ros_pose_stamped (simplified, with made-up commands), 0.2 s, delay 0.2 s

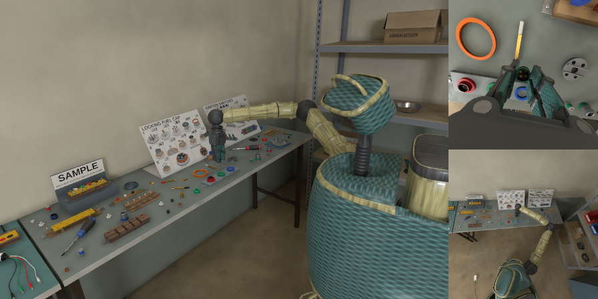R 800 -295 70, 1 -1 -100, -29 -96 0, 25. Base. Camera -51 908 735, 51 -76 -39, -84 -54 -6
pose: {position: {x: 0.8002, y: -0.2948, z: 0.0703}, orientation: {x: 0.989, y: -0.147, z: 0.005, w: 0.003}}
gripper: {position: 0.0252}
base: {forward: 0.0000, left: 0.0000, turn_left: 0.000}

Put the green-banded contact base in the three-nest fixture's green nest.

pose: {position: {x: 0.7629, y: -0.2349, z: 0.0662}, orientation: {x: 0.982, y: -0.191, z: 0.000, w: -0.001}}
gripper: {position: 0.0196}
base: {forward: 0.0001, left: 0.0000, turn_left: 0.000}
